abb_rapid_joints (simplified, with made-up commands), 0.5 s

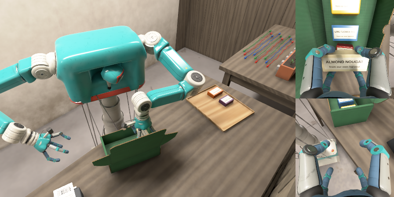R joints -10 81 -14 128 105 -45 76, 297 -296 870, 18 69 -71, 57 -65 -49, 91, tips 0 -52 123, 53 0 123, 0 53 123, -53 0 123. L joints 67 32 -65 109 -106 97 -47, 381 80 892, 0 0 -100, -67 -74 0, 62, tips 0 39 123, 38 0 123, 0 -36 122, -35 0 122. Torso joints 444. Base. Camera 954 -121 1676, -69 27 -67, 38 92 -2
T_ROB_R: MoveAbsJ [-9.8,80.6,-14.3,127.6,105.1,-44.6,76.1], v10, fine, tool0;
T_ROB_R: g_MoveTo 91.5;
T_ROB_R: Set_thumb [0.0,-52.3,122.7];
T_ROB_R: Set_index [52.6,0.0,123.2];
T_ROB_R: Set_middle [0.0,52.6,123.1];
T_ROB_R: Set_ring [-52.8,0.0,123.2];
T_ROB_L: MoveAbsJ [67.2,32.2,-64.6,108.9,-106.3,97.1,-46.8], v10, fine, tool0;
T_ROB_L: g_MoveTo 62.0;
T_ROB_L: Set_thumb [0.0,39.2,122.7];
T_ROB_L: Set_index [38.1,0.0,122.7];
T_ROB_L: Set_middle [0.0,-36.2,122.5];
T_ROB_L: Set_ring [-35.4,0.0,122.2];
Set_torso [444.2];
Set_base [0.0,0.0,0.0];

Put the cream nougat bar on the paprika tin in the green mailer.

T_ROB_R: MoveAbsJ [-9.8,80.5,-14.2,127.6,105.2,-44.7,76.1], v10, fine, tool0;
T_ROB_R: Set_thumb [0.0,-52.5,122.7];
T_ROB_R: Set_index [53.1,0.0,123.2];
T_ROB_R: Set_middle [0.0,52.9,123.0];
T_ROB_R: Set_ring [-53.2,0.0,123.1];
T_ROB_L: MoveAbsJ [62.7,29.2,-70.2,103.3,-113.0,90.7,-51.1], v150, fine, tool0;
T_ROB_L: g_MoveTo 47.1;
T_ROB_L: Set_thumb [0.0,28.2,120.7];
T_ROB_L: Set_index [19.1,-3.0,117.7];
T_ROB_L: Set_middle [1.0,-18.2,117.5];
T_ROB_L: Set_ring [-20.4,-3.0,118.2];
